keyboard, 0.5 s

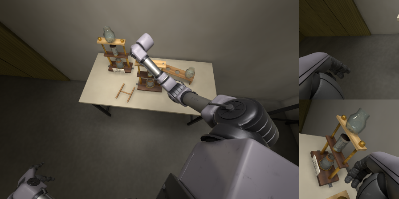R -93 593 579, -1 100 3, -54 -3 84, 52, tips 9 11 124, 23 78 125, 5 78 125, -14 78 122, -35 79 110. L -599 738 -144, 0 100 0, 81 0 -59, 96, tips 15 12 123, 26 -105 124, 5 -106 125, -16 -106 122, -40 -102 103. Base. Camera 932, 0 92 39, 100 0 0

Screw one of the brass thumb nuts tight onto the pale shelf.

R> a19 r1 w36 q1 x4 thumb 4 5 0 B 0 0 0.1
